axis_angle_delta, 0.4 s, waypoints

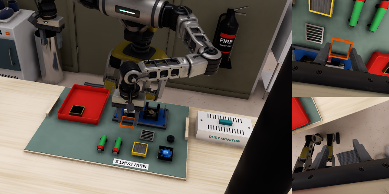R 325 -246 1024, 0 0 -100, 17 -98 0, 60. L 487 203 911, 0 1 -100, 26 -96 -1, 49. Camera 1172 513 1614, -74 -27 -62, -40 91 8

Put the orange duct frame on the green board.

right position: 0.0 0.0 0.0
left position: 0.8 -0.3 -4.0; rotation: -0.21 -0.97 0.09 0.4; gripper: 4.5
